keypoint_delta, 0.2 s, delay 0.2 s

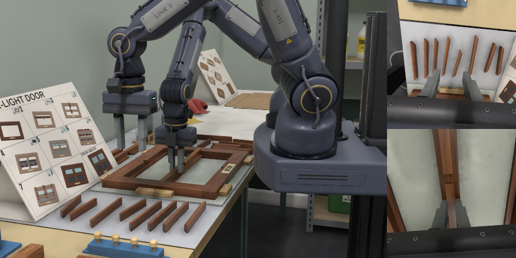R -52 430 1365, 0 100 1, 95 0 -32, 13. L -139 279 1060, 1 100 0, -95 1 31, 40. Base. Camera 460, 0 22 97, 100 1 0

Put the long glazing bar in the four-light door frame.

R501497501511499493486499502 L500500500 B500500500
